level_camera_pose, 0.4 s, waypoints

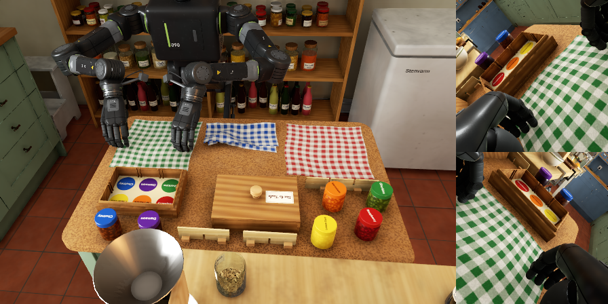R -360 706 889, 0 100 -4, 14 -4 -99, 41, tips 15 19 124, 21 75 126, 4 75 126, -13 75 122, -27 77 109. L -165 707 864, -1 100 -3, 38 3 92, 42, tips 15 -18 125, 21 -75 125, 4 -75 125, -12 -75 122, -28 -77 109. Base. Camera 1590, -2 66 75, 100 3 0
R410676472500600496514496401041t500500500i500500500m500500500r500500500l500500500 L459677466499600497538503592042t500500500i500500500m500500500r500500500l500500500 B500500500

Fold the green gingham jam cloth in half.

R410678472500600496514496401042i500499500m500499500r500499500 L459678466499600497538503592042i500501500
